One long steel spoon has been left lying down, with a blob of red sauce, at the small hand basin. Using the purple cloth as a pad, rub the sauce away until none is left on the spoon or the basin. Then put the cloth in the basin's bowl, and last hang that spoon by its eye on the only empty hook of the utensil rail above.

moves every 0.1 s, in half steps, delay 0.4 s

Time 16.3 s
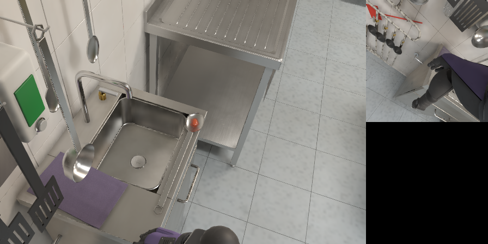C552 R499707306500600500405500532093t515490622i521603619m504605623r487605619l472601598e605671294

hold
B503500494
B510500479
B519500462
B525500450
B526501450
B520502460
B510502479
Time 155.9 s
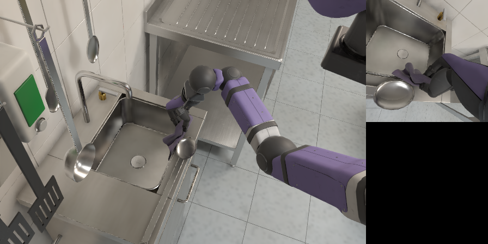C552 R515719418525595478429533562004t515531623i525549619m507550624r492529564l483531556e569669359

hold
hold
hold
R504506499
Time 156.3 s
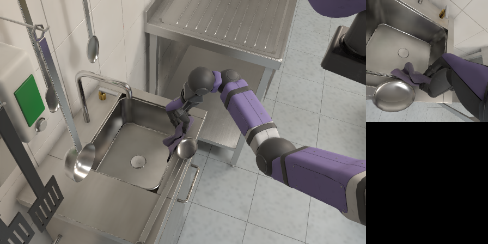C552 R515721418526594478429534562004t515531623i525549619m507550623r492529564l483531556e569669358

R506510497
R506510497
R506510497
R507510499
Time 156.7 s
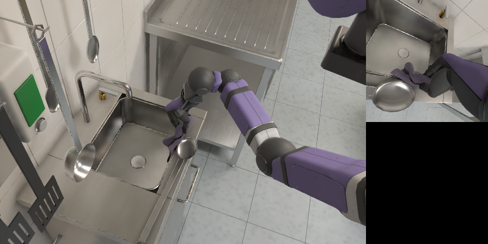C552 R515721418526594478429534562004t515531623i525549619m507550623r492529564l483531556e569669358

R508510500
R511512503
R511512503
R511512500
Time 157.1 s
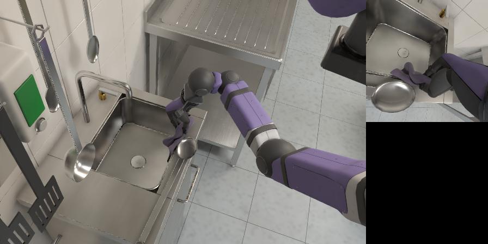C552 R515721418525594478429534562004t515530623i525549619m507549623r492529564l483531556e569670358

R511512500
R511512500
R513512502
hold
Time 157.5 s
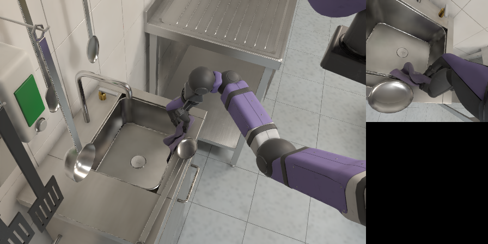C552 R515721420525594478429534562004t515530623i525549619m507549623r492529564l483531556e570670358

R511512497
R511512497
R511512500
hold
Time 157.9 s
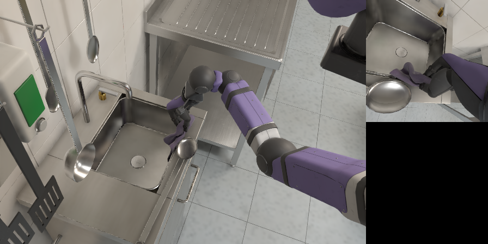C552 R516721421525594478429534562004t515530623i525549619m507549623r492529564l483531556e570670358

R511512497
R511512497
R510514499
hold
